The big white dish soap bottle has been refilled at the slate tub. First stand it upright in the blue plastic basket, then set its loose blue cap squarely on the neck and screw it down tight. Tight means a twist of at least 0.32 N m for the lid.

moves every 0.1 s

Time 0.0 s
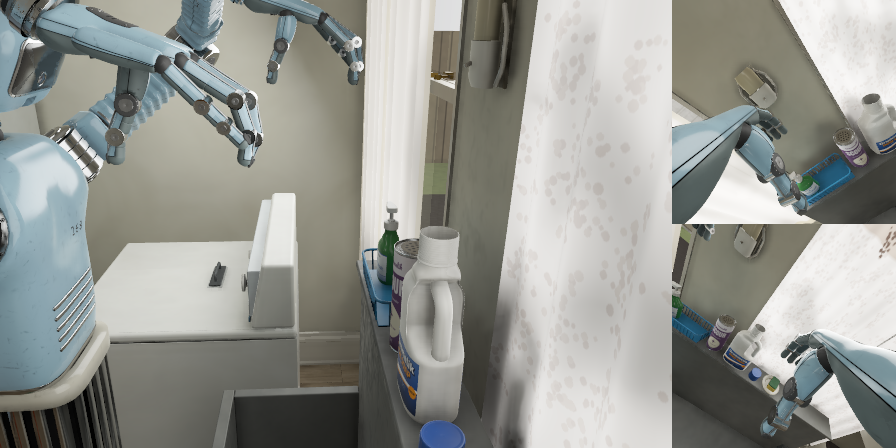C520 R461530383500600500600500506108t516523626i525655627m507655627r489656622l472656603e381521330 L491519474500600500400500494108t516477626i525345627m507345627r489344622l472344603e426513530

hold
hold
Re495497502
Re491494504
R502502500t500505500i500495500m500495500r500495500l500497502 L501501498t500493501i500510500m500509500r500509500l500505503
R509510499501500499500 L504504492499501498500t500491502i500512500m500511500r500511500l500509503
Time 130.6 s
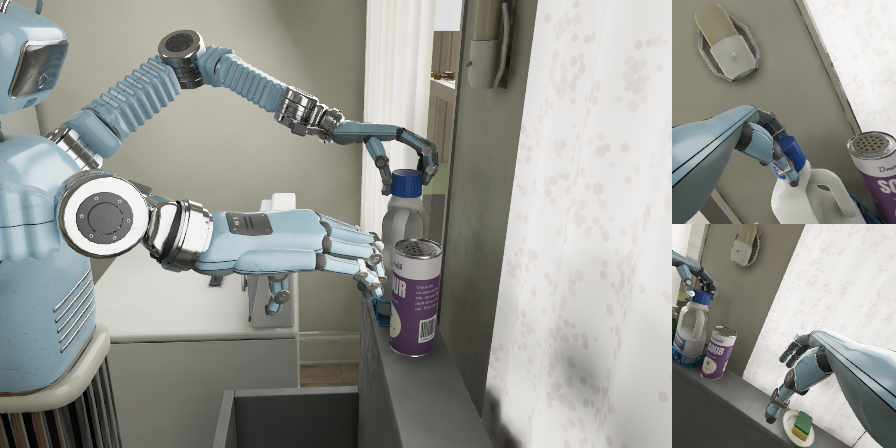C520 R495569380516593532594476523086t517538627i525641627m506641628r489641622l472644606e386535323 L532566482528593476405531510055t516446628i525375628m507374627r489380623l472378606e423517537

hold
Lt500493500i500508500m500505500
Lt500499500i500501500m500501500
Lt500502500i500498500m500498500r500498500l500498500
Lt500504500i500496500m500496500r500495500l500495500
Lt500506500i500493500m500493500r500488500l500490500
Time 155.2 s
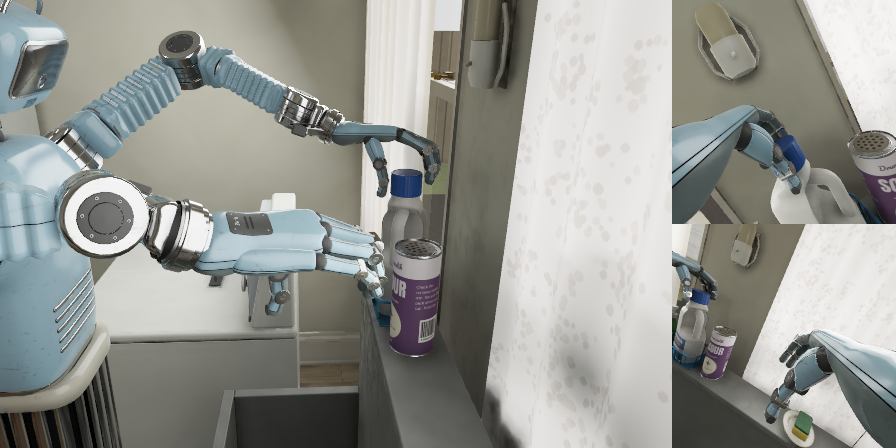C520 R496569380516593532594476523086t517538627i525641627m506641628r489641622l472644606e386535323 L532566482528593476405531510072t516456628i525367627m507366628r489366623l472364607e423518537

Lt500496500i500505500m500505500r500504499l501504499
hold
Li500505500m500505500r500505500l500504500
Lt500496500i500505500m500505500r500505500l500505500
Lt500496500i500505500m500505500r500505500l500505500
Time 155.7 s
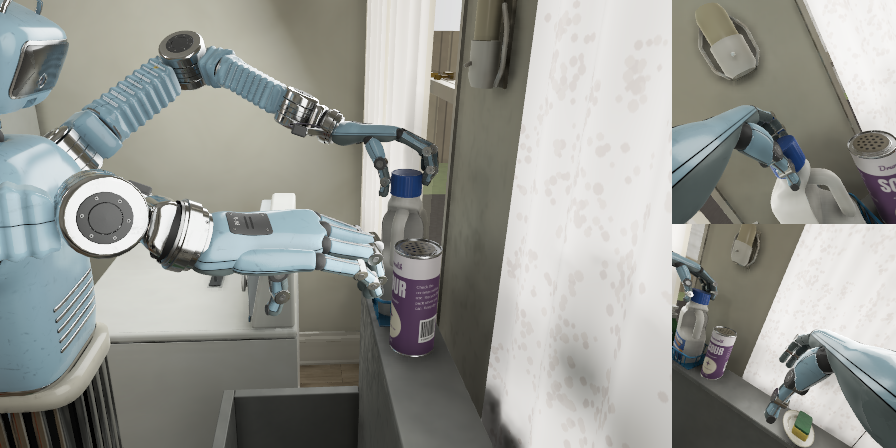C520 R495569380516593532594476523086t517538627i525641627m506641628r489641622l472644606e386535323 L532566482528593476405531510061t516451628i525374627m507373628r489373622l472371606e423518537

Lt500501500i500505500m500505500r500505500l500505500
Lt500496500i499503500m500501499r500505500l500504500
Lt500489500i499507500m500503499
Lt501482500i499510500m500504499
Lm500506500
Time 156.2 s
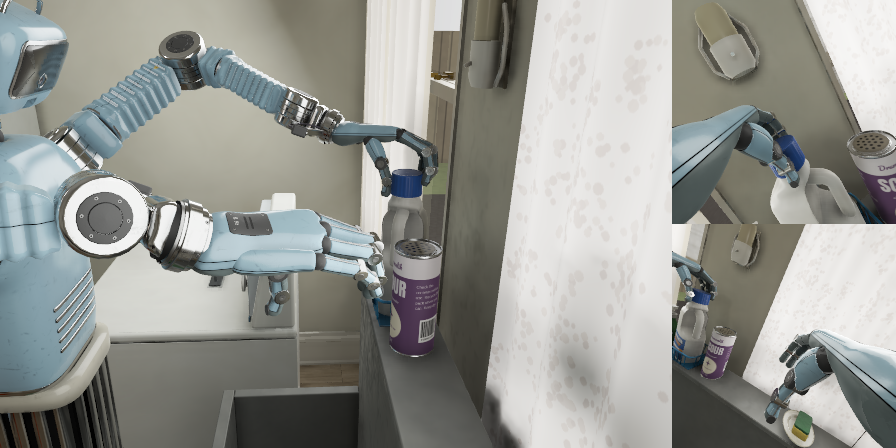C520 R495569380516593532594476523086t517538627i525641627m506641628r489641622l472644606e386535323 L532567482528593476405531510056t516446628i525375628m507373627r489378622l472375606e423518537

Lt501485499i499513499m500508499r500502500l500502500
L500500501500499500500i499514499m500509499
Ll500502500
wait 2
Lt500493500i499508500m500505500
Lt500499500i500501500m500501500
Lt500502500i500498500m500498500r500498500l500498500
Lt500504500i500496500m500496500r500495500l500495500
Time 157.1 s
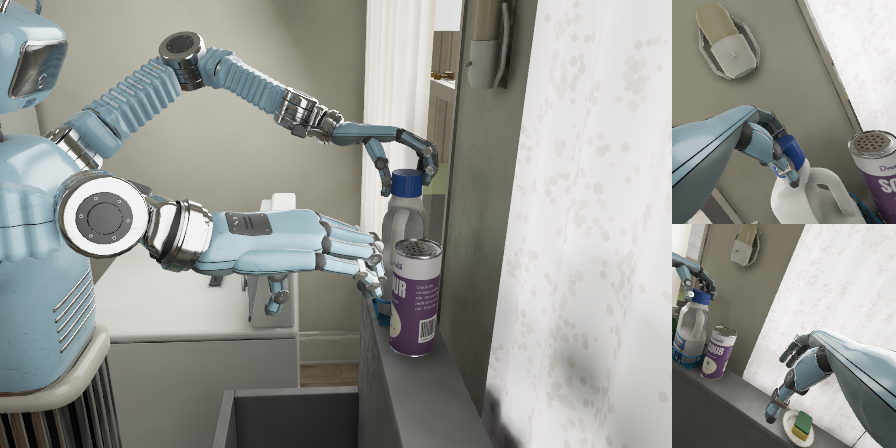C520 R495569380516593532594476523086t517538627i525641627m506641628r489641622l472644606e386535323 L532567482529593477405531509059t516448628i526373628m507372628r489379622l472377606e423518538

Lt500507500i500493500m500493500r500488500l500490500
L500500500t500508500i499493500r500488500l500488500
Li499497500m500498500
Lt500502500
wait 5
L500500499
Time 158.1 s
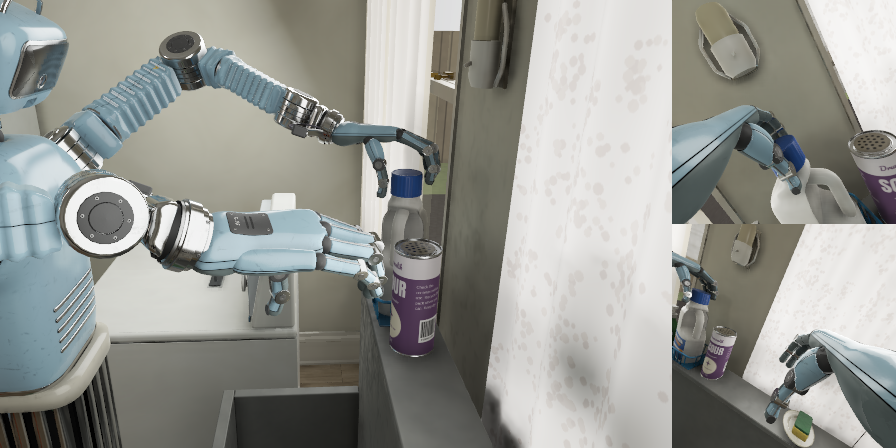C520 R496569380516593532594476523086t517538627i525641627m506641628r489641622l472644606e386535323 L532567482528593477405531509073t516456628i525367628m507367628r489366622l472364606e423518538

hold
hold
hold
Lt500498500i500504500m500505500r500505500l500505500
hold
Lt500497500i500504500m500505500r500505500l500505500
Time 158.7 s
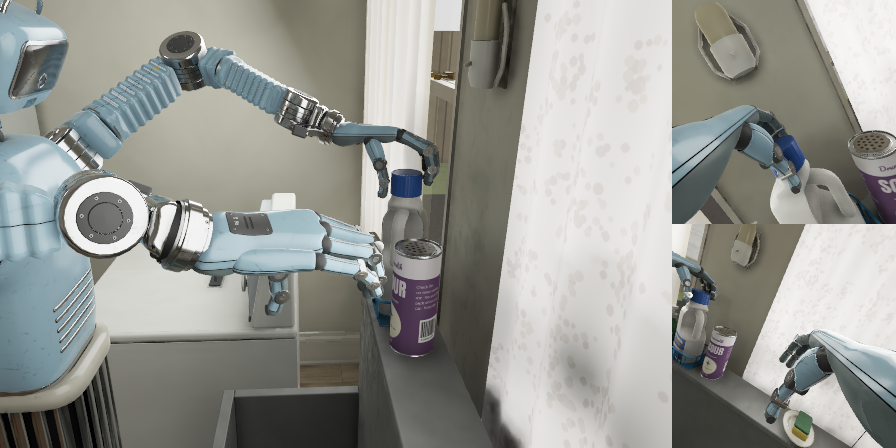C520 R495569380516593532594476523086t517538627i525641627m506641628r489641622l472644606e386535323 L532567482528593477405531509067t516454628i525370628m507371628r489371622l472368606e423518537

Lt500497500i500504500m500505500r500505500l500505500
Li500504500m500505500r500505500l500505500
Lt500497500i500504500m500505500r500505500l500505500
Lt500502500i500504500m500500499r500505500l500505500
Li500504500r500505500l500505500
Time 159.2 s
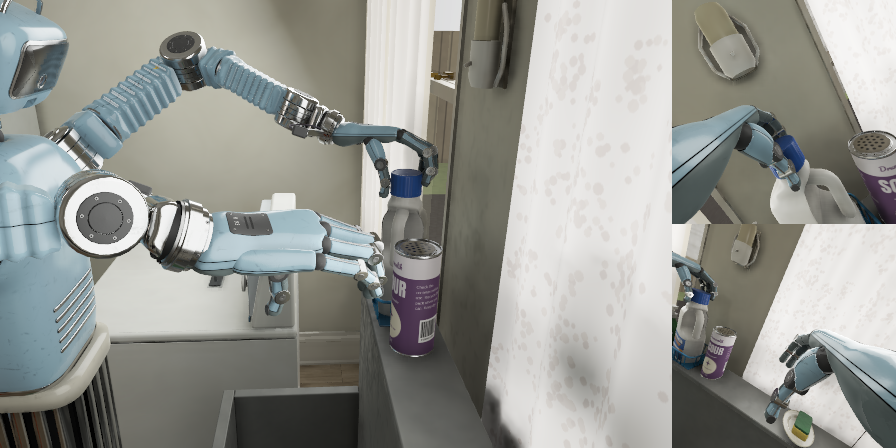C520 R495569380516593532594476523086t517538627i525641627m506641628r489641622l472644606e386535323 L532567482528593477405531509061t516453628i525375628m507374627r489378622l472376606e423518537

Lt500499500i500501500m500501500r500502500l500502500
Lt500491500i500504500m500504500
Lt500485500i500509500m500506500
Lt500484500i499511499m500507499
Lt500485500i499513499m500509499r500501500l500501500
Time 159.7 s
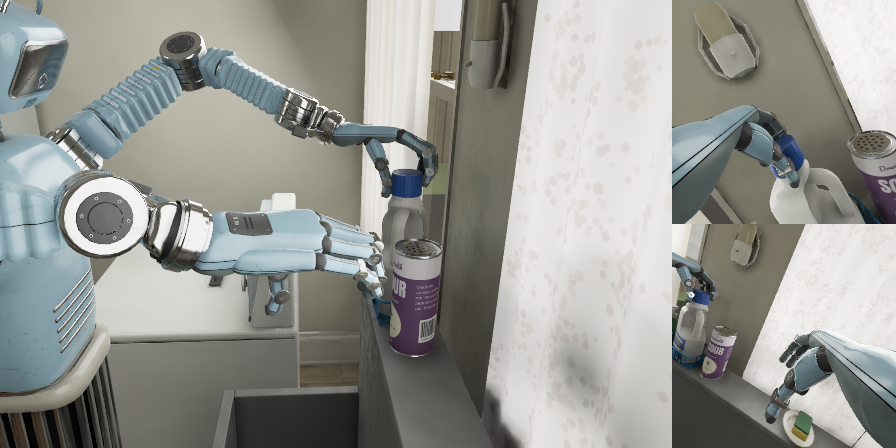C520 R495569380516593532594476523086t517538627i525641627m506641628r489641622l472644606e386535323 L532567482529593476405531509055t516447629i525376628m507375627r489380622l472378606e423518537

Lr500502500
L499500501m500510499
Li499513499
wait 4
L500500501
hold
hold
Lt501490499i499511499m500508499
Lt500496500i500504500m500503500
L499500501500501500500t500501500i500499500m500499500r500499500l500499500
Lt500502500i500497500m500497500r500497500l500497500
Lt500504500i500495500m500495500r500494500l500494500
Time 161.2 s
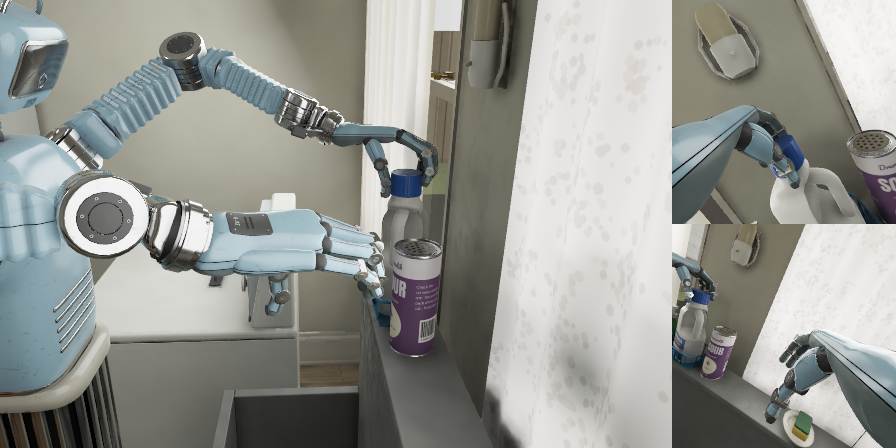C520 R495569380516593532594476523086t517538627i525641627m506641628r489641622l472644606e386535323 L532567482529593476406531509059t516449629i525374628m507373627r489380622l472377606e423518538

Lt500508500i500491500m500493500r500486500l501489500
Lt500509499
Lt500503499i500496500m500497500
Ll500496500
Li500501500
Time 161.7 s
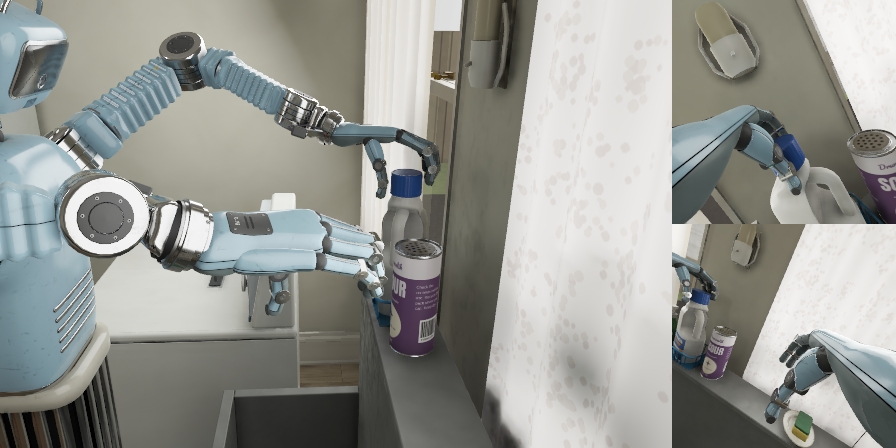C520 R496569380516593532594476523086t517538627i525641627m506641628r489641622l472644606e386535323 L532567482528593476406531509073t516456628i525366628m507366628r489366622l473366606e423518538

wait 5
L500500499
hold
hold
hold
Lt500496500i500504500m500505500r500505500l500505500
hold
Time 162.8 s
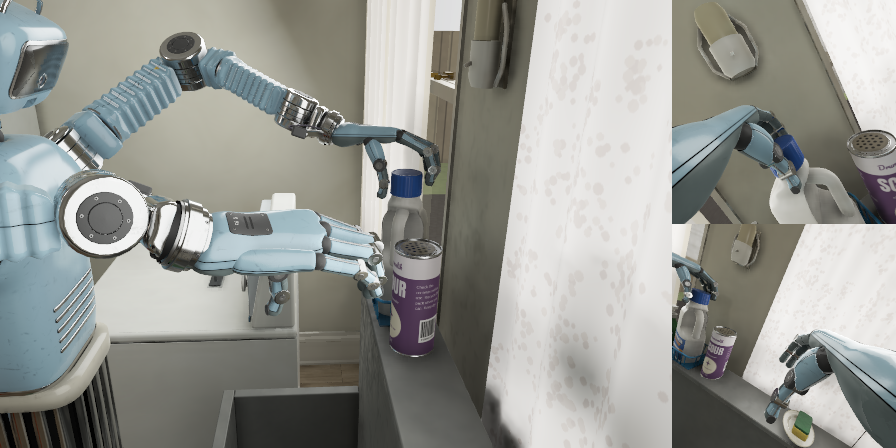C520 R495569380516593532594476523086t517538627i525641627m506641628r489641622l472644606e386535323 L532567482528593476406531510071t516454628i525368628m507367628r489367622l473365606e423518538

Lt500496500i500504500m500505500r500505500l500504500
Lt500496500i500504500m500505500r500505500l500504500
Lt500501500i500504500m500505500r500505500l500504500
Lt500501500i500505500m499500500r500505500l500504500
Li500505500m500499500r500505500l500504500
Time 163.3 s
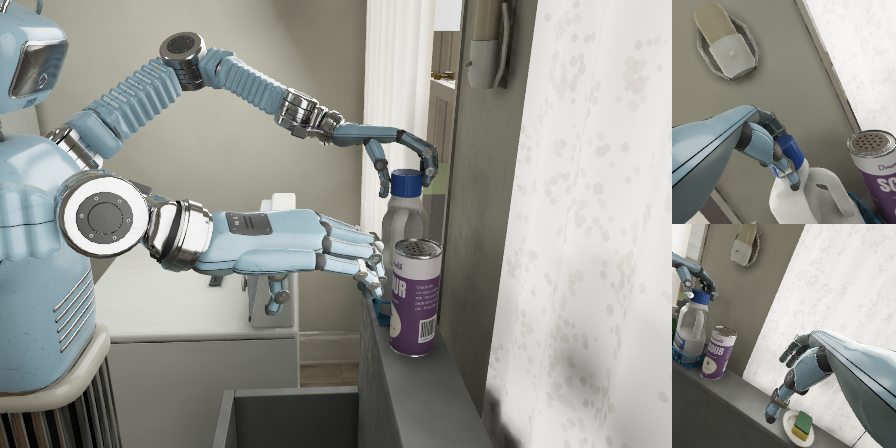C520 R495569380516593532594476523086t517538627i525641627m506641628r489641622l472644606e386535323 L532567482528593476406531510062t516452628i525374628m507373628r489376622l473372606e423518538

Li500505500r500505500l500504500
Lt500495501i499502500m500503500r500502500
Lt500488500i499506499m500505499
Lt500482500i499510499m500507499
Li499511499
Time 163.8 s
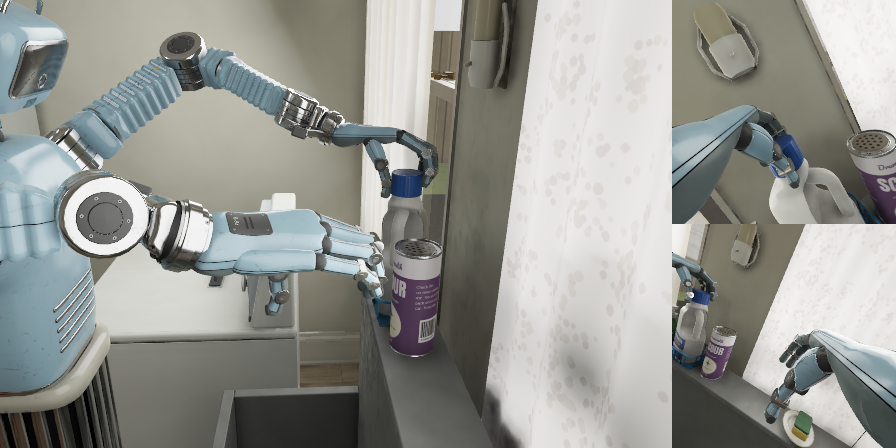C520 R495569380516593532594476523086t517538627i525641627m506641628r489641622l472644606e386535323 L532567481528593476406531510056t516447628i525376627m507374627r489379622l473376606e423518538

L500499501t501485499i499513499m500509499r500501500l500502500
hold
hold
Li499514499
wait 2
Lt500492500i499508500m500505500
Lt500499500i500501500m500501500
Lt500502500i500498500m500498500r500498500l500498500
Lt500504500i500496500m500496500r500495500l500495500
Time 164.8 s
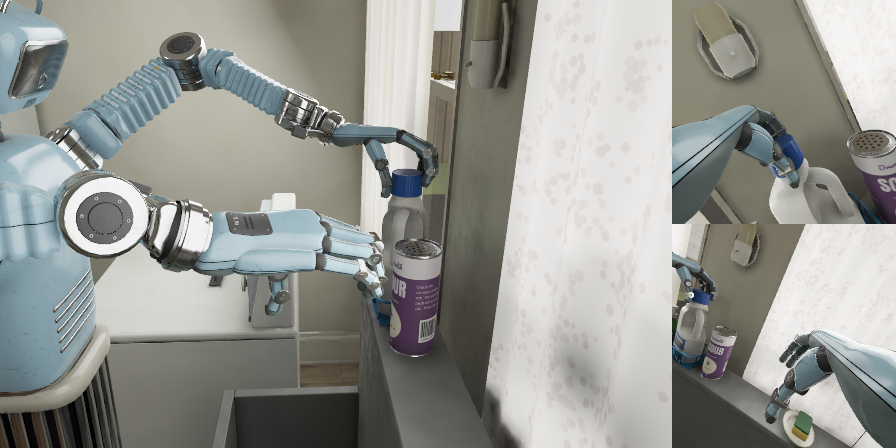C520 R495569380516593532594476523086t517538627i525641627m506641628r489641622l472644606e386535323 L532567482529593476406531509059t516449628i525374628m507372628r489379622l472377606e423518538

Lt500507500i500492500m500493500r500488500l500490500
Lt500507500i500492500r500488500
Lt500506499i500495500m500497500l500494500
Lt500502499i499499499l500494500
hold
Lt500499500
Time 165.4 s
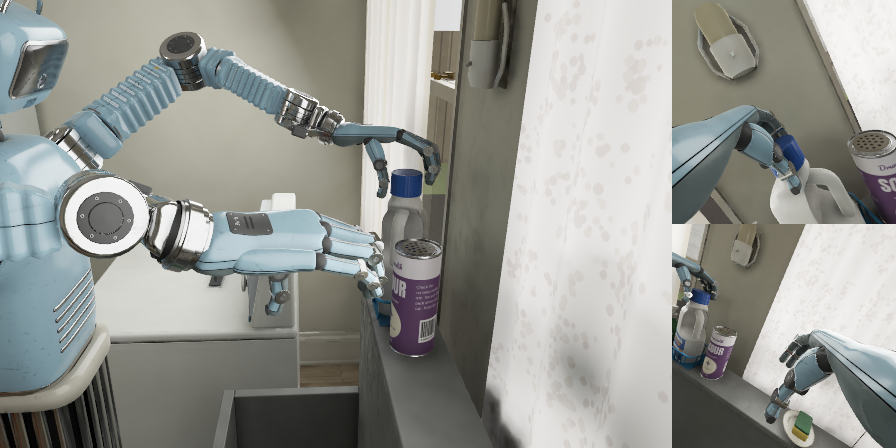C520 R496569380516593532594476523086t517538627i525641627m506641628r489641622l472644606e386535323 L532567482528593476406531510072t516455628i524367627m507366628r489366622l472363607e423518538

Lt500499500
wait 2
Lt500495500i500506500m500505499r500505500l500504500
hold
Lt500495500i500506501m500505500r500505500l500504500
Lt500501500i500506501m500505501r500505500l500504500
Lm500505500r500505500l500504500
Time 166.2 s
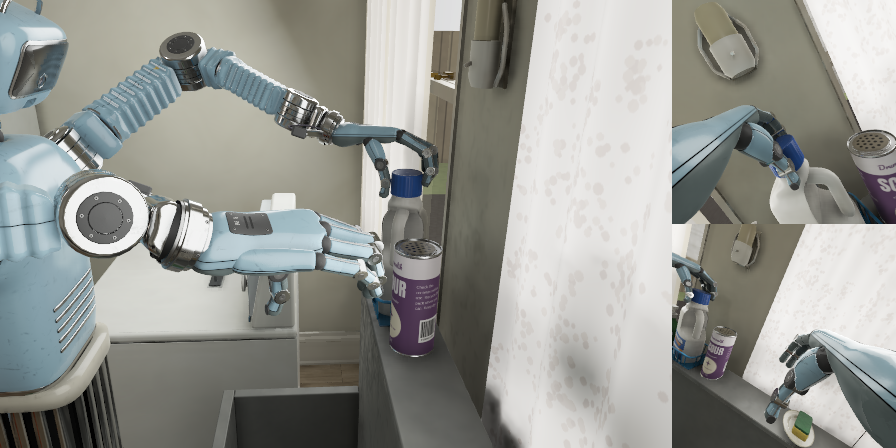C520 R495569380516593532594476523086t517538627i525641627m506641628r489641622l472644606e386535323 L532567482528593476406531510061t516452628i524374628m507373627r489373622l472369607e423518538

L500500500t500499500i501500500m499500500r500506500l500505500
Lt500492501i500502500m500500499l500505500
Lt500485500i500506500m500502500
Lt500482500i499511500m500506500
hold
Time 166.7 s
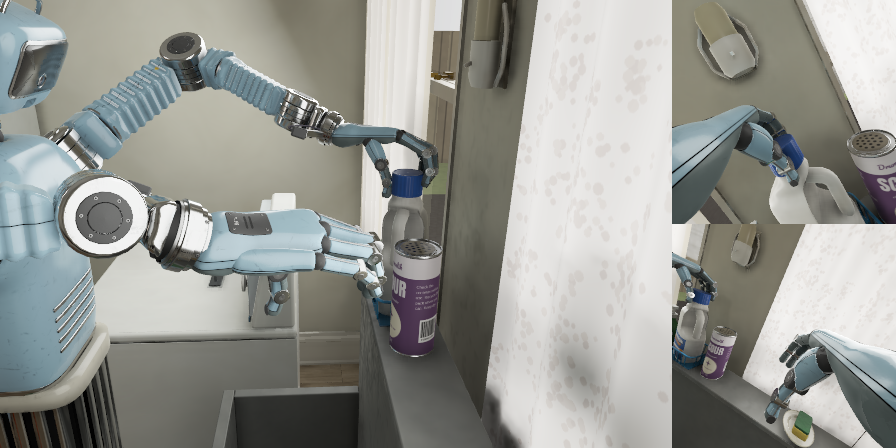C520 R495569380516593532594476523086t517538627i525641627m506641628r489641622l472644606e386535323 L532567482529593476406531509055t516445629i525374628m506372627r489378622l472375607e423518538

Lt501486499i499513499m500509499r500501500l500502500
hold
L500500501500501500500
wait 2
Lt500493500i499507500m500505500
Lt500499500i500501500m500501500
Lt500502500i500498500m500498500r500498500l500498500
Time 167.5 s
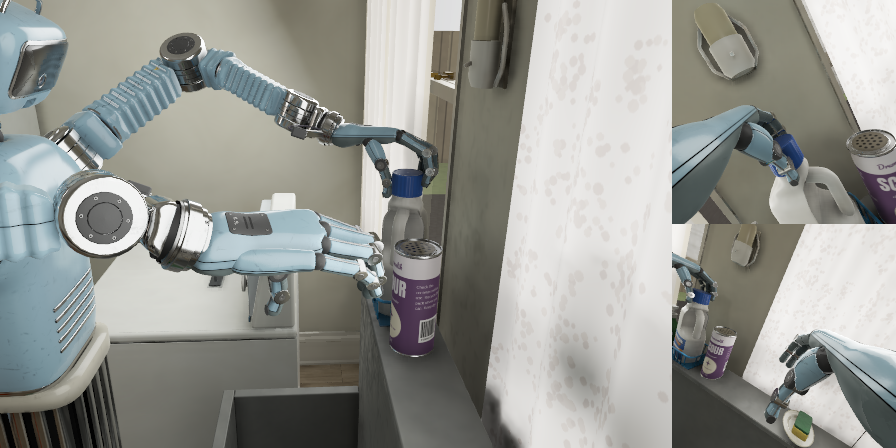C520 R495569380516593532594476523086t517538627i525641627m506641628r489641622l472644606e386535323 L532567482529593476406532510057t516446629i525374628m506372627r489379622l472376607e423519538

Lt500504500i500496500m500496500r500495500l500495500
L500500500t500507500i500493500m500494500r500488500l500490500
Lt500508499i500494500m500495500
Lt500508499i500497500m500498500l500494500
Lt500504499l500496499
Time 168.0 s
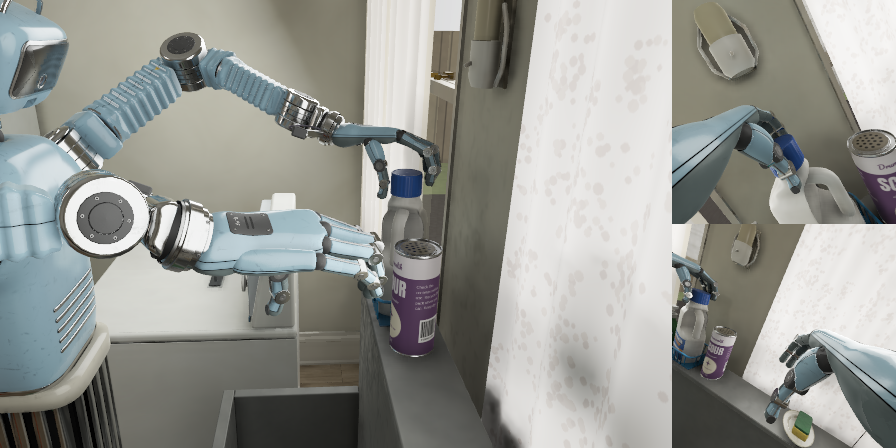C520 R496569380516593532594476523086t517538627i525641627m506641628r489641622l472644606e386535323 L532567482528593476406531510073t516456628i525367628m506366627r489367622l472366607e423518538

L500499500500500501500t500501500
L500496501t500499500
L501494502
hold
hold
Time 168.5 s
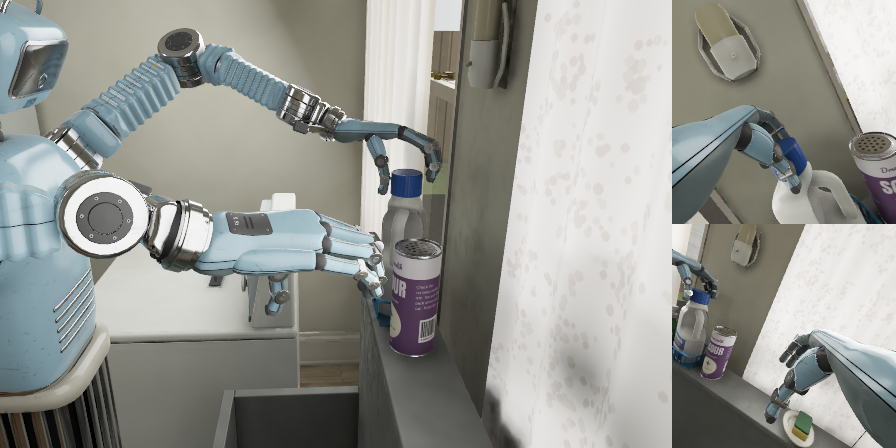C520 R495569380516593532594476523086t517538627i525641627m506641628r489641622l472644606e386535323 L533565482528593476405531510072t516455628i525367628m506366627r489367622l472364606e423517537

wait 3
Lt500495500i500504500m500505500r500505500l500506500
hold
Lt500499500i500504500m500505500r500505500l500506500
Lt500502500i500505500m500505500r500505500l500506500
Lm500505500r500505500l500506500
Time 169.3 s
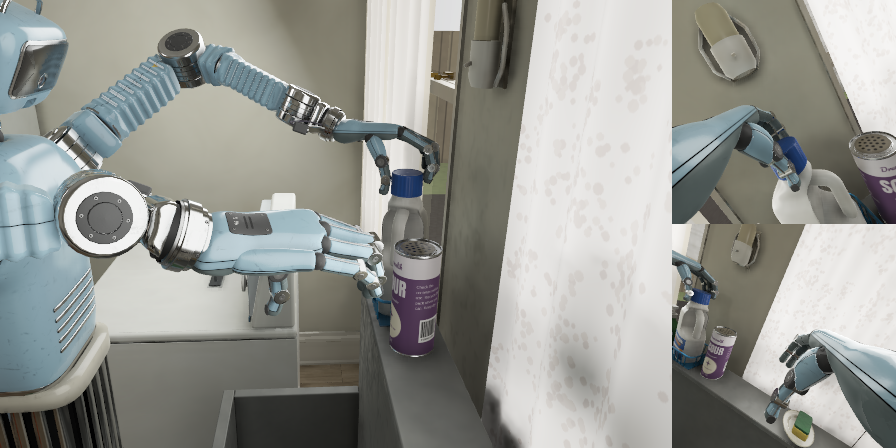C520 R495569380516593532594476523086t517538627i525641627m506641628r489641622l472644606e386535323 L533566482528593476405531510064t516453628i525372628m506373627r489373622l472371606e423517537

Li500505500m500505500r500505500l500506500
Li500505500m500505500r500505500l500506500
Li500505500m500499500r500505500l500506500
L499500500t500497500i500501500m500501500l501500500
Lt500490501i499504500m500503500
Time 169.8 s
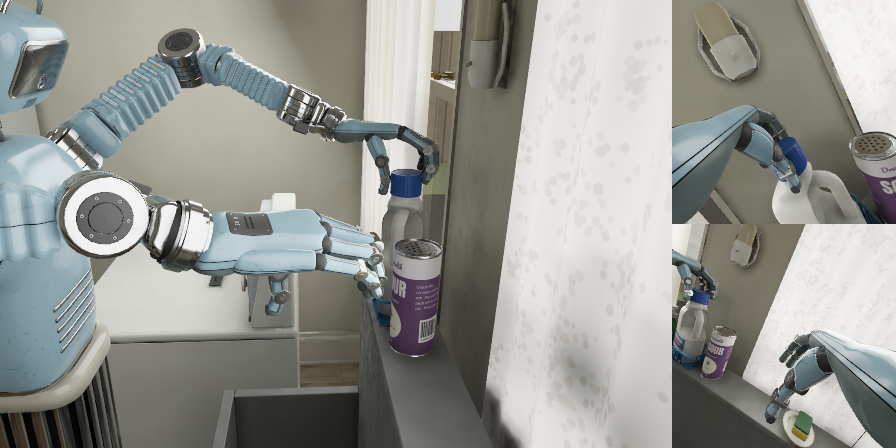C520 R495569380516593532594476523086t517538627i525641627m506641628r489641622l472644606e386535323 L533565482528593476405531510062t516454628i525377628m506375627r489380622l472380606e423517537

Lt500484500i499509499m500506499
Lt500484500i499511499m500507499
Lt500485500i499513499m500509499r500501500l500502500
Li499514499m500510499r500502500
L500500500
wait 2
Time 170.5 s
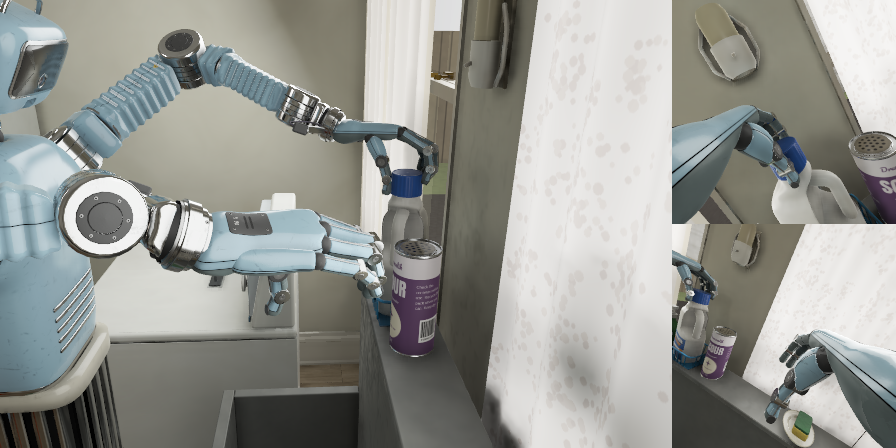C520 R495569380516593532594476523086t517538627i525641627m506641628r489641622l472644606e386535323 L533566482528593476405531510056t516449629i525376628m506375628r489383622l473380606e423517537

Lt500493500i499508500m500505500
Lt500499500i500501500m500501500
Lt500502500i500498500m500498500r500498500l500498500
Lt500504500i500496500m500496500r500495500l500495500
Lt500506500i500491500m500491500r500489500l500489500
Lt500507499i500491500r500485500l500487500
Lt500506499i500495500m500495500
Lt500500499l500495500
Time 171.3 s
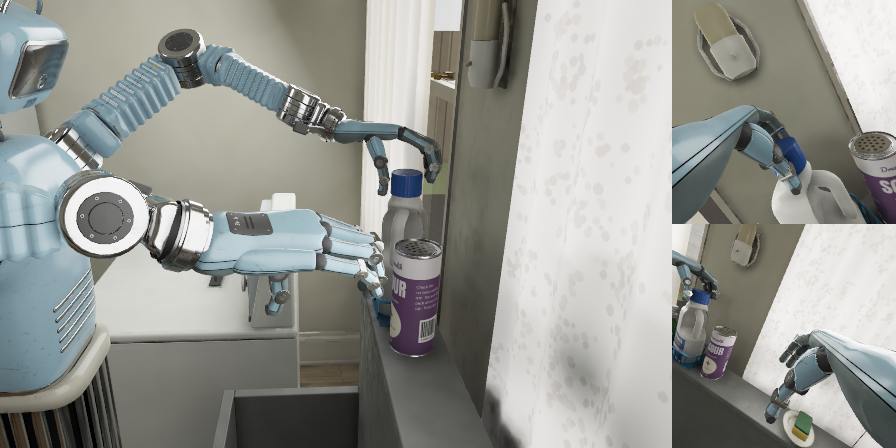C520 R496569380516593532594476523086t517538627i525641627m506641628r489641622l472644606e386535323 L533566482528593476405531510074t516457628i525366628m506366628r489367622l473366606e423517537

Lm500501500l500498500
L499499501500499500500
hold
hold
hold
Lt500495500i500504499m500505499r500505500l500505500
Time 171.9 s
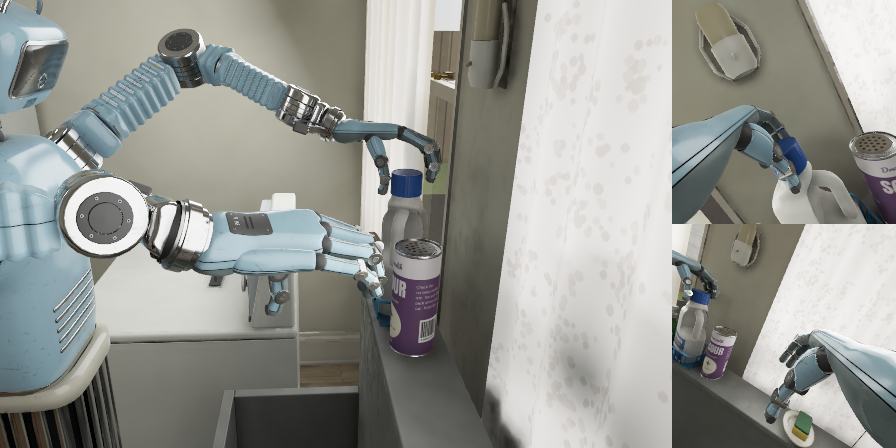C520 R495569380516593532594476523086t517538627i525641627m506641628r489641622l472644606e386535323 L533566482528593476405531509072t516455628i525366628m506367628r489366622l473364606e423517537

hold
Lt500495500i500505500m500505500r500505500l500505500
Lt500502500i500506500m500505500r500505500l500505500
Lm500505500r500505500l500505500
Li500505500m500499500r500505500l500505500
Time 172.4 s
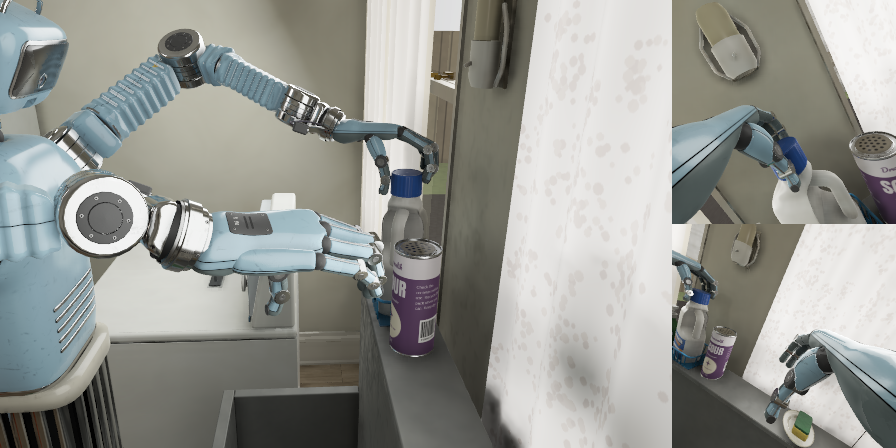C520 R495569380516593532594476523086t517538627i525641627m506641628r489641622l472644606e386535323 L533566482528593476405531509063t516454628i525374627m506375627r489375622l473373606e423517537

Lt500496500i499501500m500500501r500505500l500504500
Lt500489500i499504500m500502500
Lt501482500i499508500m500506499
Lt501483500i499511500m500506499
Lt501483499i499514499m500509499r500502500l500502500
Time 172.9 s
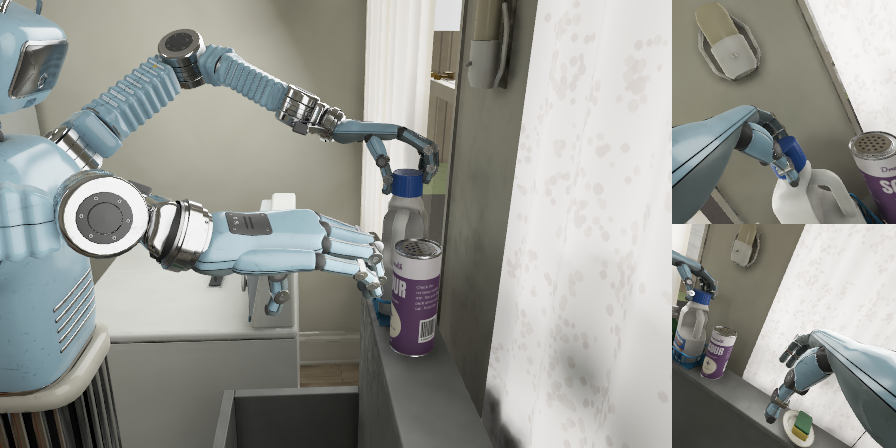C520 R495569380516593532594476523086t517538627i525641627m506641628r489641622l472644606e386535323 L533566482528593476405531509056t516446628i525374627m506374627r489379622l473376606e423517537

Lt500485499
L500500500
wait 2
Lt500489500i499512500m500508500
Lt500496500i500505500m500503500
Lt500501500i500499500m500499500r500499500l500499500
Lt500503500i500497500m500497500r500497500l500497500
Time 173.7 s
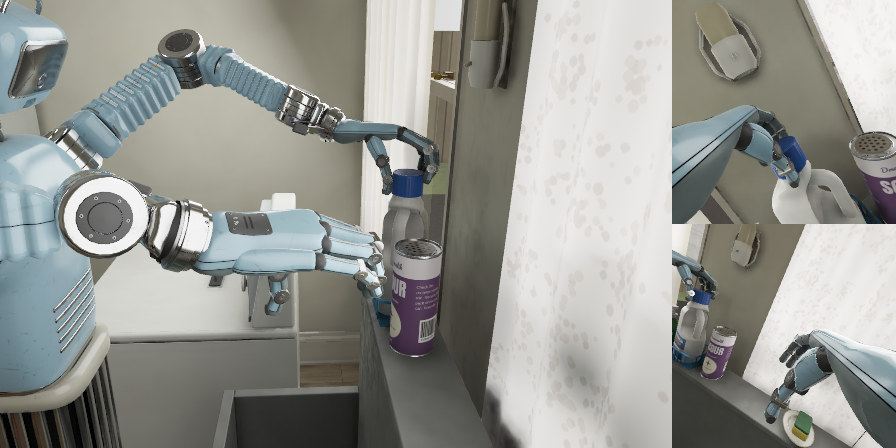C520 R495569380516593532594476523086t517538627i525641627m506641628r489641622l472644606e386535323 L533566482528593476405531509059t516448628i525373627m506372627r489380622l472377606e423517537

Lt500504500i500495500m500495500r500494500l500494500
Lt500507500i500493500m500493500r500487500l500489500
Lt500508499i500495500m500496500
Lt500507499i500498500
Lt500502499l500496500
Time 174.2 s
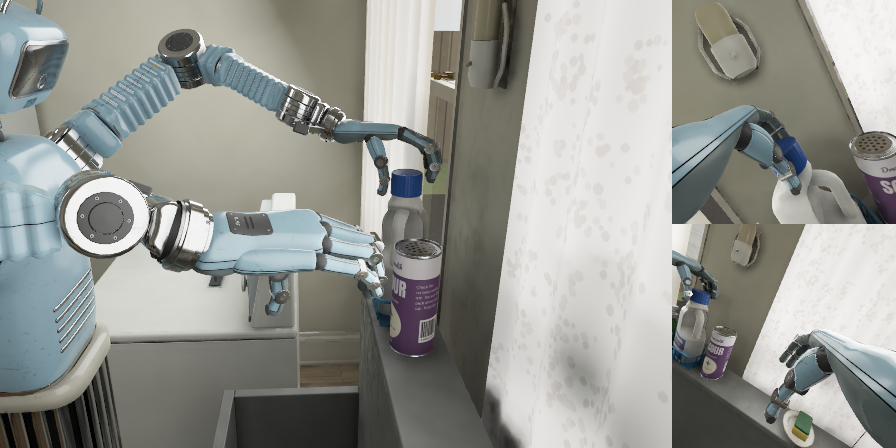C520 R496569380516593532594476523086t517538627i525641627m506641628r489641622l472644606e386535323 L533566482528593476405531509074t516457628i525366627m506366628r489367622l472364606e423517537

L499500500t500499500
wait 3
Lt500495500i500505500m500505500r500505500l500505500
hold
Lt500495500i500505500m500505500r500505500l500505500
Lt500501500i500505500m500505500r500505500l500505500
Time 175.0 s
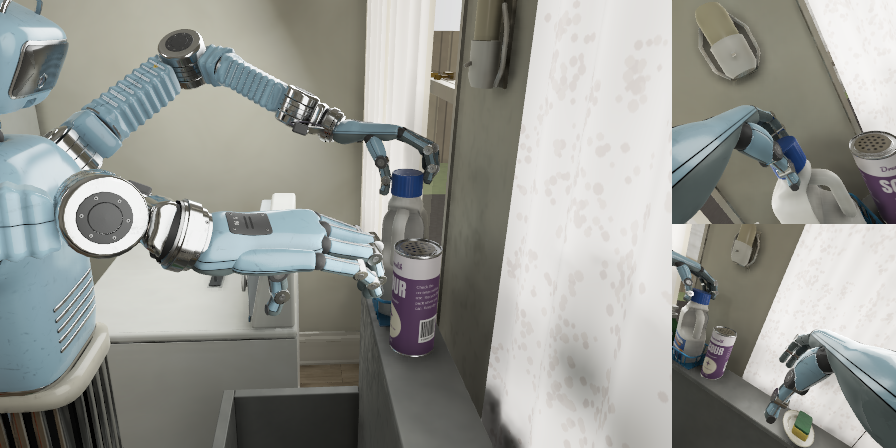C520 R495569380516593532594476523086t517538627i525641627m506641628r489641622l472644606e386535323 L533566482528593476405531509063t516451628i525372627m506372628r489372622l472369606e423517537

Li500505500m500505500r500505500l500505500
Li500505500m500505500r500505500l500505500
Lt500498500i500501500m500500499r500504500l500504500
Lt500490501i499504500m500501500
Lt501484501i499508500m500503500
Lt501483500i499511500m500506500
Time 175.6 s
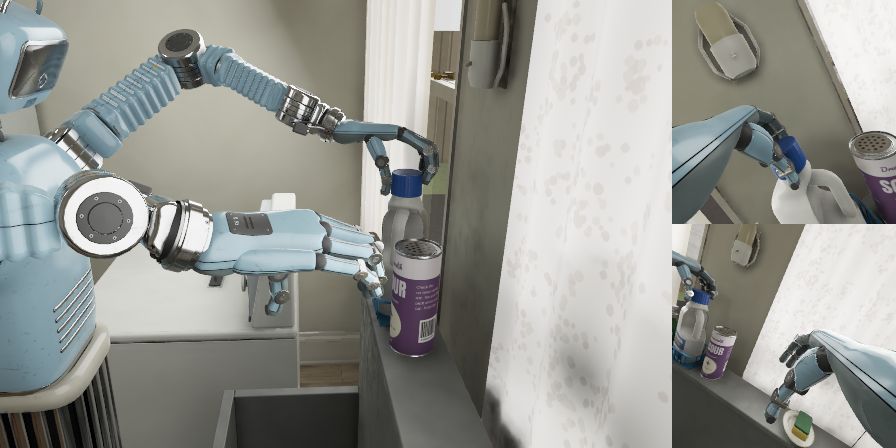C520 R495569380516593532594476523086t517538627i525641627m506641628r489641622l472644606e386535323 L533566482528593476405531509057t516448629i525375627m506374627r489378622l472376606e423517537

Lt501485499i499512499m500508499r499501500l500501500
Li499513499l500502500
Lt500487499r500501500
Lr500501500
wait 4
L499499501
L499499502
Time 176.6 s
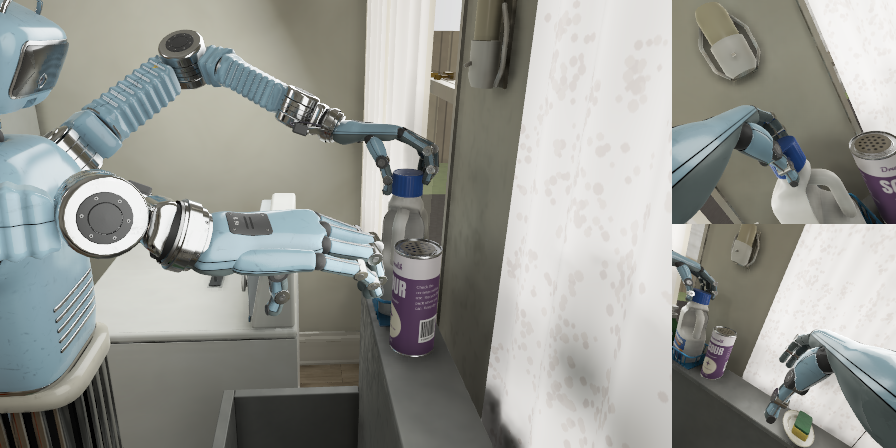C520 R495569380516593532594476523086t517538627i525641627m506641628r489641622l472644606e386535323 L533566482528593476405531509055t516446628i525375628m506374627r488380622l472378606e423517537

hold
L500499501
hold
Lt501490499i499511499m500507499
Lt500496500i500504500m500503500
Lt500501500i500499500m500499500r500499500l500499500
Lt500502500i500497500m500497500r500497500l500497500
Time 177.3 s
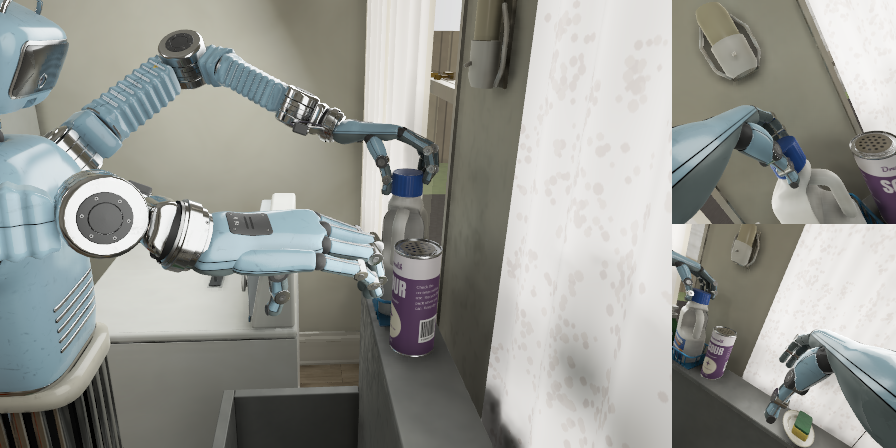C520 R495569380516593532594476523086t517538627i525641627m506641628r489641622l472644606e386535323 L533566482528593476405531509059t516449628i525373628m506373628r488380622l472377606e423517537

Lt500504500i500495500m500495500r500494500l500494500
Lt500506500i500493500m500493500r500487500l500488500
Lt500507500m500495500
Lt500506499l500493500
Lt500502500i499500500
Lt500499500
